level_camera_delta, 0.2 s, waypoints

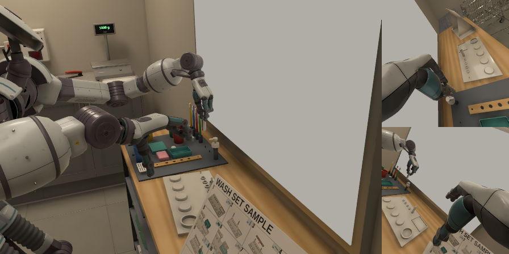R -88 413 887, 34 88 32, 65 -47 60, 119, tips 21 -14 152, 30 130 154, 6 130 155. L 28 526 1486, 1 100 1, -50 0 87, 2, tips 21 -43 153, 24 -75 155, 9 -56 79. Base. Camera 762, -2 36 93, 100 5 0

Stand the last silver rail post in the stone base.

R500499500500501501500t500500500i500500500m500500500 L495501478499494501498t501487496i502512496m500500500
